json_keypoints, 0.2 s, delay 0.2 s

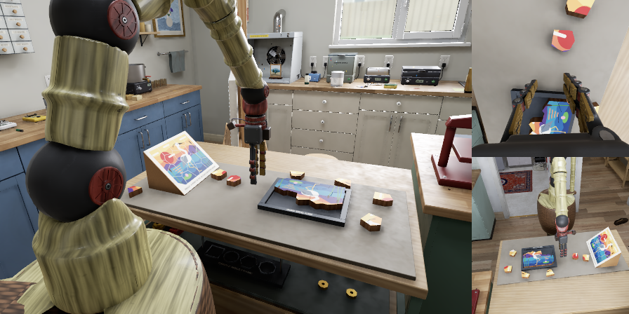R 577 -231 926, 0 -1 -100, 98 -20 0, 61. Base. Camera -326 -277 1359, 92 11 -38, 11 -99 -3
{"arm": {"points": [577.0, -229.7, 1045.8, 537.5, -222.8, 925.7, 616.6, -238.7, 925.9]}, "base": [0.0, 0.0, 0.000]}

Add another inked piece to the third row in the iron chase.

{"arm": {"points": [620.6, -155.9, 1042.1, 580.7, -159.5, 922.0, 661.0, -151.6, 922.2]}, "base": [0.0, -0.2, 0.000]}
